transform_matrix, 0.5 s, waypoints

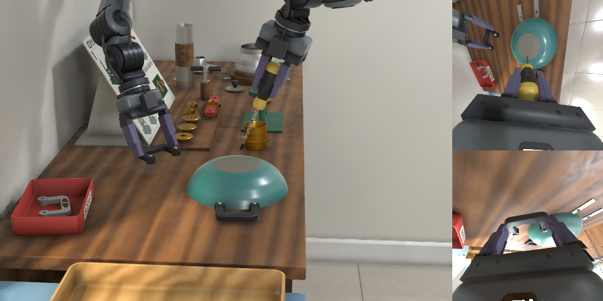R 272 -121 72, -11 46 -88, -98 -21 1, 85. L 122 100 242, 21 -29 -94, -59 72 -35, 30. Base. Camera 910 1319 643, -46 -81 -35, -87 50 -1
right matrix: 0.184 -0.977 -0.107 0.272 -0.861 -0.213 0.462 -0.121 -0.475 0.007 -0.880 0.072; gripper: 0.085
left matrix: -0.779 -0.591 0.208 0.122 -0.627 0.725 -0.287 0.100 0.019 -0.354 -0.935 0.242; gripper: 0.030
base: 0.000 0.000 0.000

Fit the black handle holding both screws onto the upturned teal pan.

right matrix: -0.323 -0.930 0.178 0.113 -0.817 0.368 0.444 -0.105 -0.478 -0.002 -0.878 0.077; gripper: 0.075
left matrix: -0.709 -0.703 0.056 0.118 -0.705 0.705 -0.075 -0.044 0.013 -0.092 -0.996 0.258; gripper: 0.000
